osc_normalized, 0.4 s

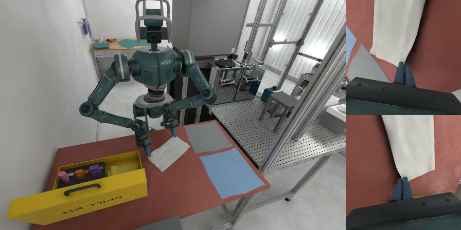R 409 -135 26, 38 22 -90, 78 45 44, 3. L 288 74 26, 38 21 -90, -78 -46 -44, 3. Base. Camera 1078 -215 843, -76 26 -60, 30 95 4

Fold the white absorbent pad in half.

[-0.002, 0.002, -0.006, 0.003, -0.013, -0.003, 0.90, -0.004, -0.001, -0.002, 0.010, -0.002, 0.002, 0.90, 0.000, 0.000, 0.000]
